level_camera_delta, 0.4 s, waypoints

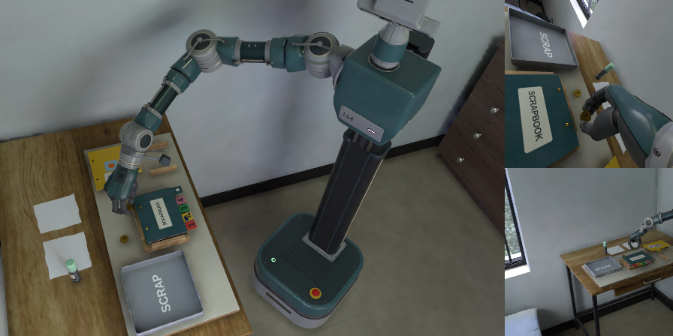R -249 1176 796, 0 100 0, -39 0 -92, 18, tips 15 30 124, 24 64 126, 6 63 125, -10 42 56, -22 41 51. Base. Camera 2010, 8 77 64, 99 -10 0

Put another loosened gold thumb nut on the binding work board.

R471539485500500500486t501508498i499496499m500496499r499500500l501499501 B500500500
